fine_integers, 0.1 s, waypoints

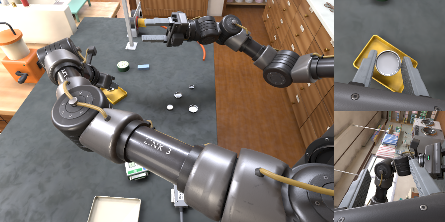R 679 138 252, 33 93 17, 40 3 -92, 62. L 742 288 54, 32 -49 -81, -84 -55 0, 39. Camera 115 437 616, 54 -34 -77, -57 -82 -3
67851,13837,25156,-14230,-185,-5934,6166,74161,28770,5372,24061,-12979,7851,3883

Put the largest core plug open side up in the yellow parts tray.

67857,13988,25202,-14271,-264,-5969,6166,74149,28804,3372,23948,-12947,7971,33
